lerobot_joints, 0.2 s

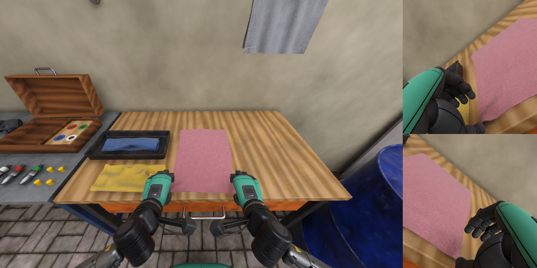R joints -1 47 -45 143 -30 -71 67, 372 -120 846, 41 -1 -91, 91 1 41, 39, tips 14 20 124, 21 74 125, 4 74 125, -13 75 121, -28 76 109. L joints 0 44 -46 143 -30 -73 65, 372 112 851, 40 0 -92, -92 0 -40, 39, tips 15 -20 124, 21 -74 126, 4 -74 126, -13 -75 122, -28 -76 110. Torso joints 251. Base. Head 0 34. Camera 140 0 1311, 75 0 -66, 0 -100 0
{"right_j1.pos": -1.1, "right_j2.pos": 46.8, "right_j3.pos": -45.2, "right_j4.pos": 142.6, "right_j5.pos": -30.3, "right_j6.pos": -71.5, "right_j7.pos": 66.5, "right_grip.pos": 41, "right_thumb_x.pos": 14.5, "right_thumb_y.pos": 19.7, "right_thumb_z.pos": 124.3, "right_index_x.pos": 20.9, "right_index_y.pos": 73.7, "right_index_z.pos": 125.4, "right_middle_x.pos": 4.1, "right_middle_y.pos": 74.0, "right_middle_z.pos": 125.2, "right_ring_x.pos": -12.8, "right_ring_y.pos": 74.6, "right_ring_z.pos": 121.5, "right_little_x.pos": -27.6, "right_little_y.pos": 76.2, "right_little_z.pos": 109.2, "left_j1.pos": -0.3, "left_j2.pos": 44.4, "left_j3.pos": -45.6, "left_j4.pos": 142.8, "left_j5.pos": -29.8, "left_j6.pos": -73.1, "left_j7.pos": 65.1, "left_grip.pos": 40, "left_thumb_x.pos": 15.2, "left_thumb_y.pos": -20.3, "left_thumb_z.pos": 124.5, "left_index_x.pos": 21.1, "left_index_y.pos": -73.8, "left_index_z.pos": 125.7, "left_middle_x.pos": 3.8, "left_middle_y.pos": -74.3, "left_middle_z.pos": 125.6, "left_ring_x.pos": -12.7, "left_ring_y.pos": -74.6, "left_ring_z.pos": 121.7, "left_little_x.pos": -27.6, "left_little_y.pos": -76.3, "left_little_z.pos": 109.6, "t1.pos": 250.7, "forward.pos": 0.0, "left.pos": 0.0, "turn_left.pos": 0.0, "pan.pos": -0.1, "tilt.pos": 34.5}

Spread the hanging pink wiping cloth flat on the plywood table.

{"right_j1.pos": -1.0, "right_j2.pos": 46.7, "right_j3.pos": -45.1, "right_j4.pos": 142.5, "right_j5.pos": -30.1, "right_j6.pos": -71.5, "right_j7.pos": 66.4, "right_grip.pos": 43, "right_thumb_x.pos": 15.0, "right_thumb_y.pos": 18.2, "right_thumb_z.pos": 124.3, "right_index_x.pos": 20.9, "right_index_y.pos": 75.1, "right_index_z.pos": 125.4, "right_middle_x.pos": 4.1, "right_middle_y.pos": 75.2, "right_middle_z.pos": 125.2, "right_ring_x.pos": -12.8, "right_ring_y.pos": 75.9, "right_ring_z.pos": 121.5, "right_little_x.pos": -27.6, "right_little_y.pos": 78.0, "right_little_z.pos": 109.2, "left_j1.pos": -0.3, "left_j2.pos": 44.3, "left_j3.pos": -45.6, "left_j4.pos": 142.8, "left_j5.pos": -29.7, "left_j6.pos": -73.2, "left_j7.pos": 65.0, "left_grip.pos": 43, "left_thumb_x.pos": 14.9, "left_thumb_y.pos": -18.2, "left_thumb_z.pos": 124.5, "left_index_x.pos": 21.1, "left_index_y.pos": -75.3, "left_index_z.pos": 125.7, "left_middle_x.pos": 3.8, "left_middle_y.pos": -74.7, "left_middle_z.pos": 125.6, "left_ring_x.pos": -12.6, "left_ring_y.pos": -75.1, "left_ring_z.pos": 121.7, "left_little_x.pos": -27.6, "left_little_y.pos": -76.8, "left_little_z.pos": 109.6, "t1.pos": 250.7, "forward.pos": -0.2, "left.pos": 0.0, "turn_left.pos": 0.0, "pan.pos": -0.1, "tilt.pos": 34.4}
